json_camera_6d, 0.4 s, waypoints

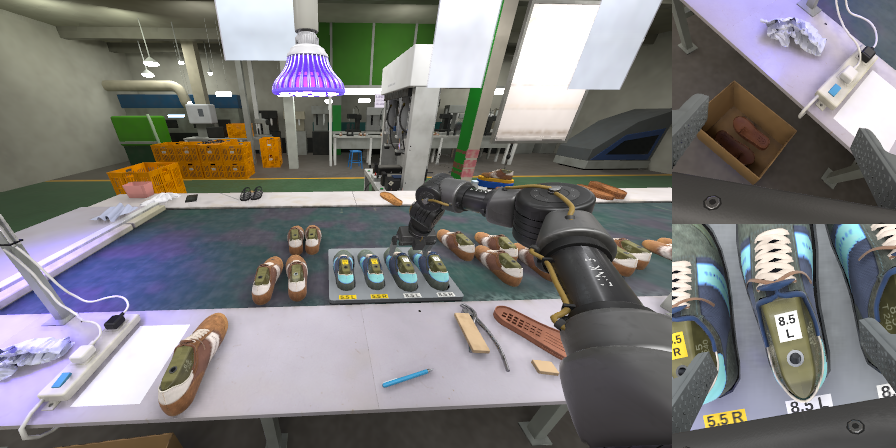R 258 100 816, -1 64 76, 100 -2 4, 110. L -620 254 176, -42 27 87, 82 -30 48, 110. Base. Head -24 26. Camera 578, 0 -90 -44
{"right": {"position": [0.258, 0.100, 0.816], "rotation": [-0.040, -0.765, 0.643, 0.999, -0.021, 0.037], "gripper": 0.110}, "left": {"position": [-0.620, 0.254, 0.176], "rotation": [-0.389, -0.916, 0.095, 0.822, -0.299, 0.485], "gripper": 0.110}, "base": [0.000, 0.000, 0.000], "head": [-0.417, 0.455]}

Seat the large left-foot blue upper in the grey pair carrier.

{"right": {"position": [0.261, 0.082, 0.727], "rotation": [-0.038, -0.759, 0.650, 0.999, -0.019, 0.036], "gripper": 0.110}, "left": {"position": [-0.621, 0.254, 0.176], "rotation": [-0.389, -0.916, 0.095, 0.822, -0.299, 0.485], "gripper": 0.110}, "base": [0.000, 0.000, 0.000], "head": [-0.417, 0.455]}
